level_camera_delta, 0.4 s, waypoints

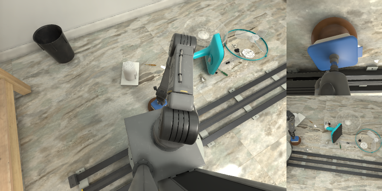R 127 964 376, 0 100 0, 79 0 61, 0. Base. Camera 1056, 0 91 42, 100 0 0

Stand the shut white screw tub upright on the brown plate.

R500502501500500500500 B500500500
